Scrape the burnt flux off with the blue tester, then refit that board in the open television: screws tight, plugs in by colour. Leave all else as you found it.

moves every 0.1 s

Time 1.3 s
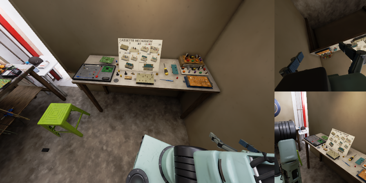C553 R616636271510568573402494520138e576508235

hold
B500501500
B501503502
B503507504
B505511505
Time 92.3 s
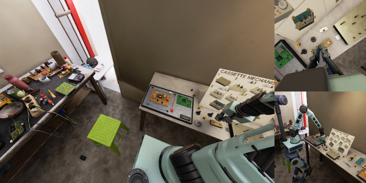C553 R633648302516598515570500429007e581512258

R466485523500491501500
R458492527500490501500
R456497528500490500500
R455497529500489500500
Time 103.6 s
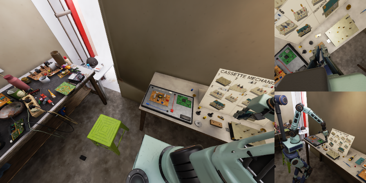C553 R645628297515598515568500427007e573508252

B499490500
B499483499
B498477499
B498472499
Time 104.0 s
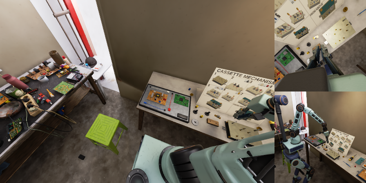C553 R645628297515598514568500427007e573507251

B498468499
B498466498
B497466498
B497468499
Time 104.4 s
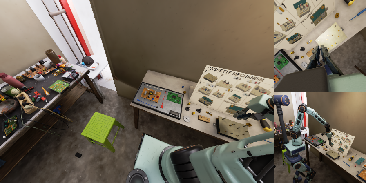C553 R645628297515598515568500427007e573508252

B498471499
B499475499
R500500500499500500500 B499480499
B499487499
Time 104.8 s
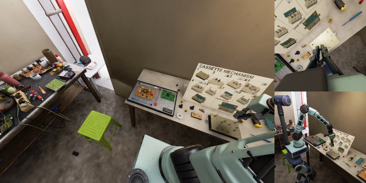C553 R645628297515598514568500427007e573508252

B499494500
hold
hold
hold
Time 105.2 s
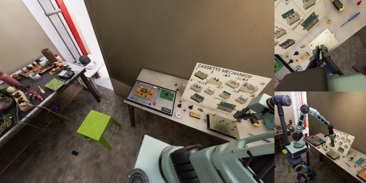C553 R645628297515598514568500427007e573508252

hold
R487501506500498500500
R472502512500496500500
R459503517500494500500
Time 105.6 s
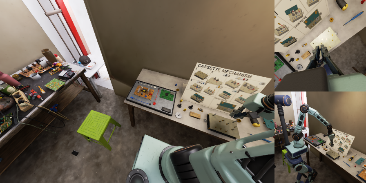C553 R639629299515598514570500429007e570507252

R453504521500493500500
R450505522500492500500
R450505522500492501500
R450504522500492501500
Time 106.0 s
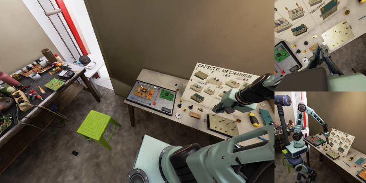C553 R618631309514598516578499437007e561504253

R451504522500492501500
R450504522500492501500
R449505523501492501500
R450505522501492501500
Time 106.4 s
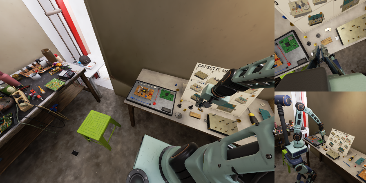C553 R596632318512598517585499447007e554503253

R448505522500492501500
R449505523500492501500
R450505522500492501500
R449505522500492501500
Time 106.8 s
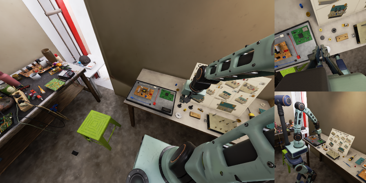C553 R574635328509598518590499457007e551503256

R450504522501492501500
R450505522501492501500
R449505522500492501500
R449505522500492501500e504506522
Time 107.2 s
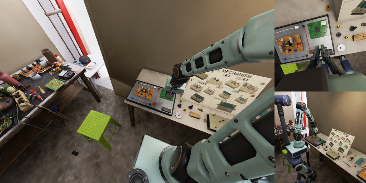C553 R552636337507598519595499468007e551505263

R450504522501492501500
R450505522501492501500
R454508520500493501500
R470516513500495501500
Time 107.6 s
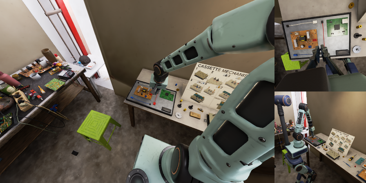C553 R533638345505598520598499478007e550508275

R488521505
R497514500
hold
R501500500
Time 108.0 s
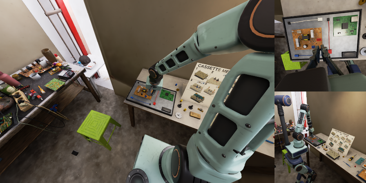C553 R528645348504598520598500481007e550510280

hold
hold
hold
hold
R500509500
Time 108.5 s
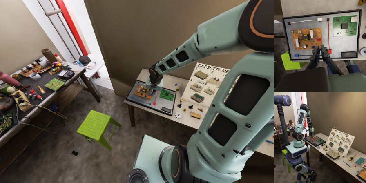C553 R528645348504598520598500481007e550511280

R500518500
R499519500
R499515500500500499500
R500511500
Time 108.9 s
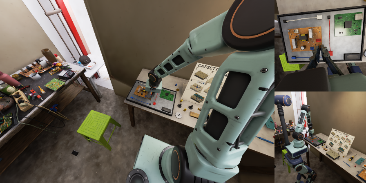C553 R528652348504598520598500481007e548513286

R500508500
R500506500
R500505500
hold
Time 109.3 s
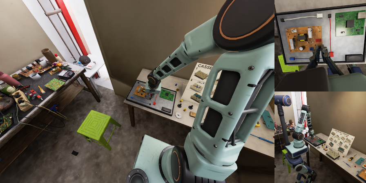C553 R528655348504598520598500481007e547515288

hold
R501501500500500500510
R501501500500500500508
hold
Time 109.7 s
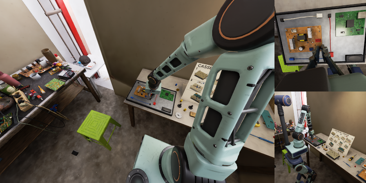C553 R528655348504598521598500481010e547515289

hold
R500497500
R500487500
R501476500
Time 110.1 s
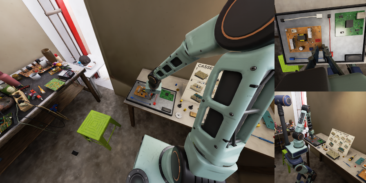C553 R528653348504598520598499481015e548514287

R505470498501503501500
R513472494501508502504
R528481488502515503500
R541492483502522504504
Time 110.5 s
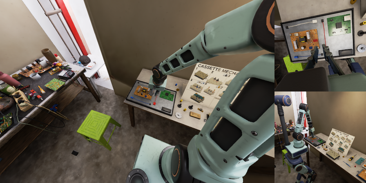C553 R534642345504597522595503469019e550508274

R548496481503526505500
R548496480503526506503
R549496479503526505500
R550497479503527505500
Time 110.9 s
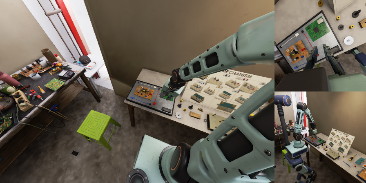C553 R555640336505597525576512436025e551505263

R549497479503527505500
R549496480503526505504
R550495479504526505500
R550496479504526506500
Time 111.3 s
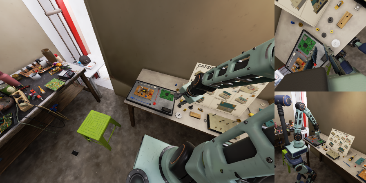C553 R576638327507596528543522413029e552503256

R548496479504526506503
R549496479504526506505
R549496479504525506500
R549497479504526507500
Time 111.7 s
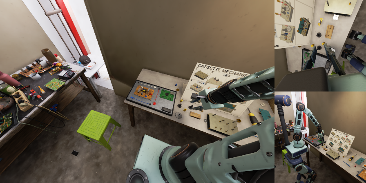C553 R598637319508595531505531405034e556503253

R548497479504526507500
R548497479504526507505e519503495
R549496479504525507500
R549497479504525508500
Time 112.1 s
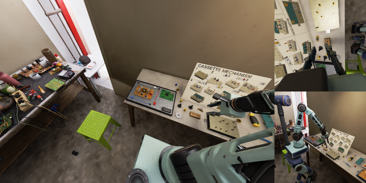C553 R619635310510594534465535413039e564505251

R548497479505525508500
R548497479505526508504
R548496479505525508500
R547496480505525508500
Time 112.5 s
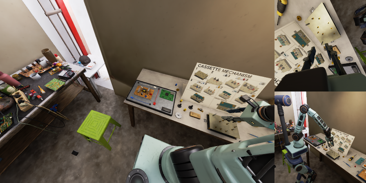C553 R639634301511592537431534436043e574508250

R549496480505525508500
R548497480505525508505
R548497480505525508500e526513495
R548497479506525509500e528515494
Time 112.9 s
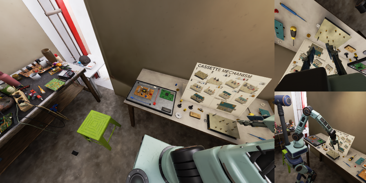C553 R660632292513591539409526469048e585513249

R549496478506524510500
R549496479506524510504
R549497480506525509500
R548498481506525509500
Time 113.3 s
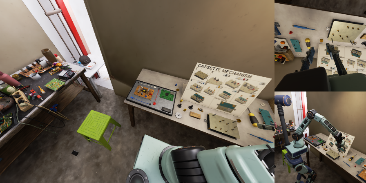C553 R682630283514590542401512506052e598521248

R545503491506521508500
R542510503505518506500
R532516518503512503500
R523520528501506501503
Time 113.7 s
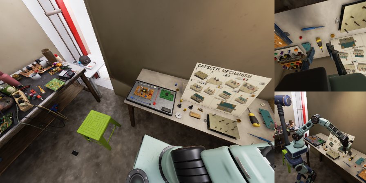C553 R699634283515588544405500532052e610533250

R518522534500502500500
R514523534
R511520530
R509515523
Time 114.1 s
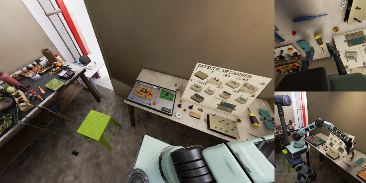C553 R706643297515589544406500534055e617543257

R505508513
hold
hold
R500499500
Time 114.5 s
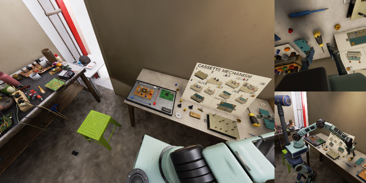C553 R707645300516588544406500534055e618545259

R500500501
hold
hold
hold
R501510501500499500493
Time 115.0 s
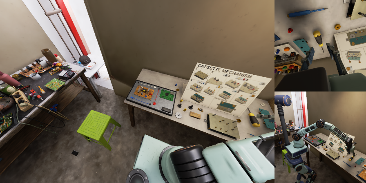C553 R707645301516588544406500534055e618545259

R502520502500498500490
R502524502
R502522501501499500500
R501519501501499500500
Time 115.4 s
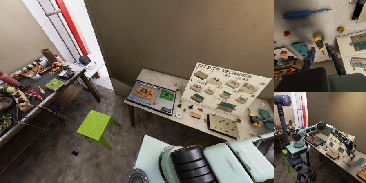C553 R707653301515588544405500532045e621551259

R500518500500499500497
R499516501
R500515500
R500509500
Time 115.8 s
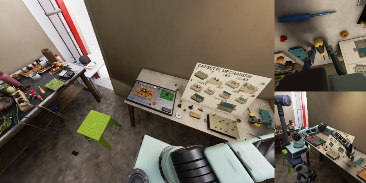C553 R708662302514588545405500531042e623555259

R500503500
hold
hold
R500500500500500500460
R500500500500500500460
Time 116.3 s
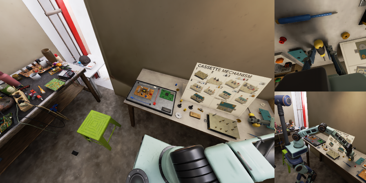C553 R708662302515588545405500531039e623555259

R500500500500500500460
R500500500500500500466
hold
hold
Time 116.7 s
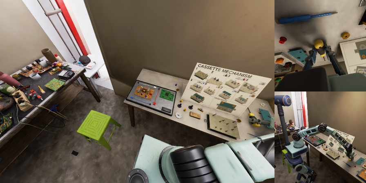C553 R708662302515588545405500531032e623555259

hold
hold
R502488494
R504476488
R506466483
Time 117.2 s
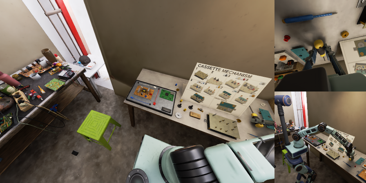C553 R708658299515588545405500531032e622553258

R506464483
R506463483499498498500
R505465485497496494500
R501474494493490486500
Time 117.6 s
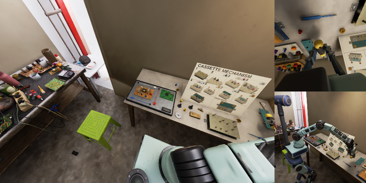C553 R711644293516588544404503529032e619546255

R498483502489484478500
R495486507484479473500e472465504
R494485507479475470500
R494484509475474468500
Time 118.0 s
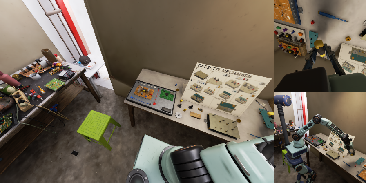C553 R709635294540586532410544493032e607531257

R494485509472475469500
R494485509469476472500
R494484508468478474500
R495482508470482479500
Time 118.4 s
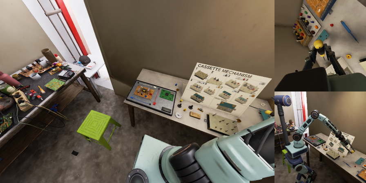C553 R707629297566573516447561441032e594523269

R496481506472487483500
R498481505473489485500
R497485505472490486500
R496490505469491486500
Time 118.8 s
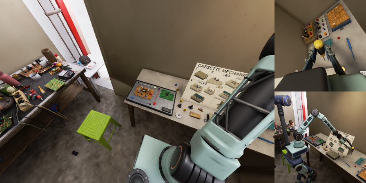C553 R705621299580560503474539412032e579527293

R497493507469492486500
R497496506473494488500
R498502503481496491500
R499510502489497495508
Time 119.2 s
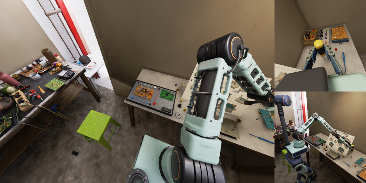C553 R703620302589544491488505401032e565546317

R500516500494499498500e499522513
R500518499
R500515500
R500512500
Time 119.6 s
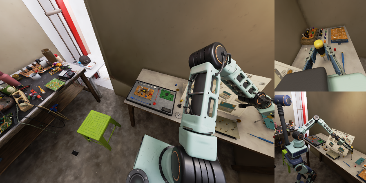C553 R703627302590542490489500401033e565554321

R500507500
R500507500
hold
hold
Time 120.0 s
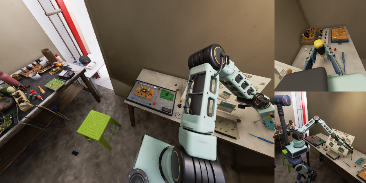C553 R704627303591540490489500401033e566555322

R500507499500500502500
R500506499501500507500
R501504500501500513500
R502504499502500518500
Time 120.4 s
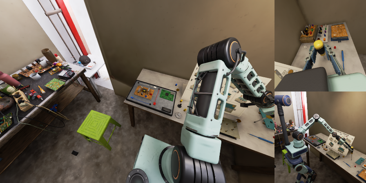C553 R704627303585551491489501401033e569548317

R502504499502500520500
R501504499502500522500
R502503500502500523500
R502502499502500524500
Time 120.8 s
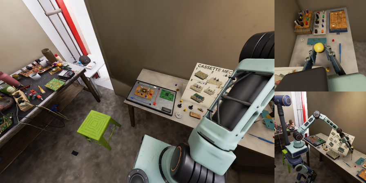C553 R705626302565576492488500401033e582533299

R503502499503500524500
R503502499503499524500
R503502499503499524500
R502502499503500522500
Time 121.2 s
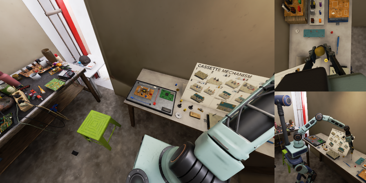C553 R706626302538592496489500401033e598536286

R502502499503500521500
R502502498502500518500
R502502497502500514490
R500502498501500509500
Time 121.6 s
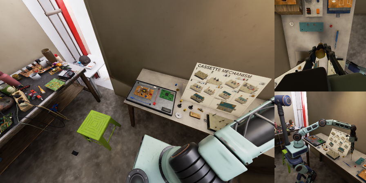C553 R707626302512599499489500401032e613550280

hold
hold
hold
hold
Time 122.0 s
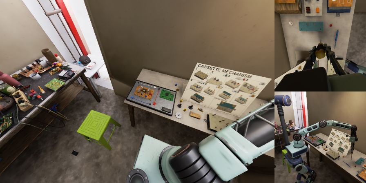C553 R707626302511599499489500401031e615552279

R499489500
R499477500500499501500
R495470502500495500500
R486473505499490500500
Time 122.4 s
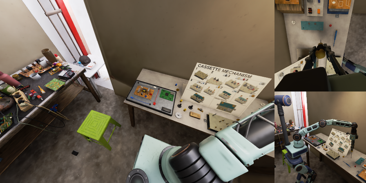C553 R705618303510599499494500400031e614551278

R472480512498481500500
R459488517497473501500
R452492520497469501500
R451493520497468501500
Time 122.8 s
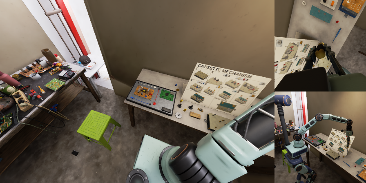C553 R687613310510599500534496406031e601535280

R450493520497467502500
R451493519496467502500
R452493519497467502500
R451493520497467502500
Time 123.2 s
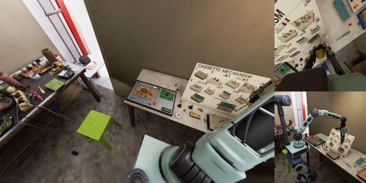C553 R666610318508600500575494434031e587522278

R451492520497467501500
R451493520497468501500
R451493519497467502500
R452493519497467502500
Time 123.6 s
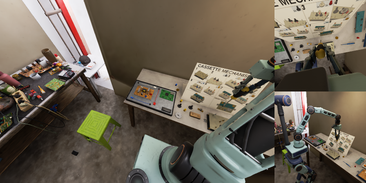C553 R645607326507600499597493479031e575514275

R451493520497467502500
R452493519497468501500
R452493520498468501500
R451493520498467502500
